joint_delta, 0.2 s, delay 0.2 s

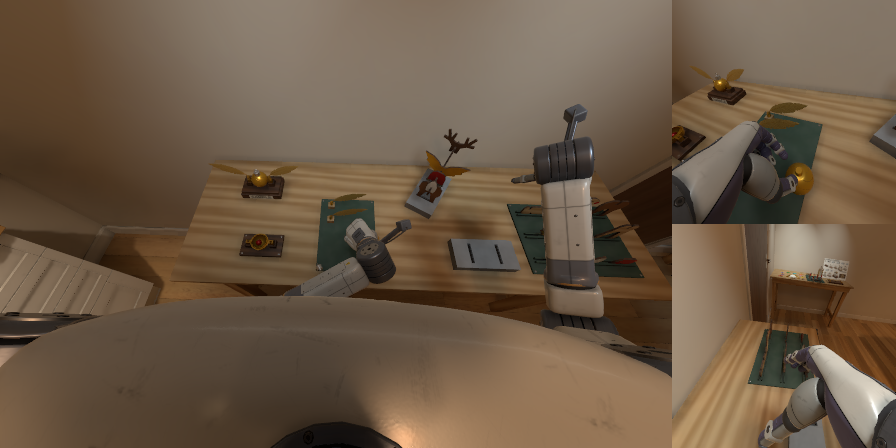R joints 11 36 3 114 -6 -108 104, 498 -500 259, 47 -11 -87, -22 -98 0, 96, tips 15 -12 123, 21 106 124, 4 106 125, -13 107 122, -28 104 102. L joints 7 -1 -60 98 -37 -86 110, 428 -84 78, 33 -36 -87, -74 -67 0, 14, tips 15 -27 124, 15 -67 126, 6 -44 74, -10 -40 66, -21 -39 59. Torso joints 832. Base. Head 3 62. Camera 114 3 718, 47 3 -88, 5 -100 0

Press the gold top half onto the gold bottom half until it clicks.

R500500500499500501500500i500500500r500500500 L504495502475505514502499t501500500i500500500m500500500r500500500l500500500 B500500500 E499499
